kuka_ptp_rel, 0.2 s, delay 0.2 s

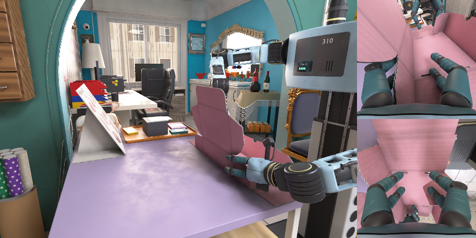R joints 87 50 -113 112 79 -52 -115, 437 -139 852, 11 24 -97, -99 2 -11, 50, tips 18 -33 131, 19 33 131, -19 32 131, -19 -34 131. L joints 29 29 -42 63 123 -67 -28, 495 68 839, 3 -97 -25, -96 4 -27, 55, tips 19 35 131, 19 -36 131, -19 -35 131, -19 36 131. Torso joints 719. Base. Camera 880 559 1130, -34 -91 -23, -94 35 -1

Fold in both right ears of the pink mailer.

R: PTP_REL {A1 0.77, A2 1.71, A3 -0.24, A4 1.25, A5 -1.49, A6 -0.19, A7 0.46}
R: SET_middle({middle_x 0.0, middle_y 1.0, middle_z -0.2})
L: PTP_REL {A1 -0.02, A2 0.02, A3 -0.01, A4 0.07, A5 -0.01, A6 0.04, A7 0.02}
L: GRIP(51.3)
